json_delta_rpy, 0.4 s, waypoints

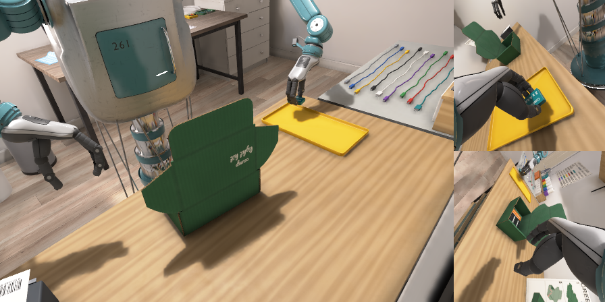R 451 -274 180, 36 2 -93, 21 97 11, 60, tips 15 9 125, 21 84 125, 4 84 125. L 349 418 64, 0 0 -100, -30 95 0, 30, tips 15 -24 124, 21 -69 125, 4 -69 125. Base. Camera 989 -256 537, -69 41 -60, 56 82 -8

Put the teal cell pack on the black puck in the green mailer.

{"right": {"position": {"x": 0.0, "y": 0.1, "z": -0.3}, "thumb": {"thumb_x": 0.4, "thumb_y": 0.6, "thumb_z": 0.0}, "index": {"index_x": 0.0, "index_y": 0.2, "index_z": 0.0}, "middle": {"middle_x": 0.0, "middle_y": 0.2, "middle_z": 0.0}}, "left": {"position": {"x": 13.6, "y": -30.9, "z": 32.5}, "rotation": {"roll": 0.0, "pitch": 0.1, "yaw": -1.6}, "grip": 0.16, "thumb": {"thumb_x": 1.0, "thumb_y": -14.9, "thumb_z": -3.5}, "index": {"index_x": 0.4, "index_y": 8.7, "index_z": -1.8}, "middle": {"middle_x": 0.2, "middle_y": 4.5, "middle_z": -1.4}}, "base": {"forward": 0.1, "left": 0.1, "turn_left": 0.0}}
